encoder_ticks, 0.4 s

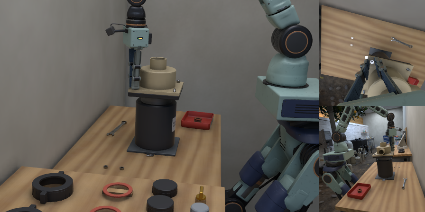R joints 0 29 0 97 0 54 -19, 538 -2 247, 0 0 -100, 32 -95 0, 20. Torso joints 353. Camera 507 1360 571, -4 -96 -28, -100 3 4
2049,2378,2045,3154,2053,2658,1827,20,353

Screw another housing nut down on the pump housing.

2146,2384,2172,3151,1977,2664,1320,20,353
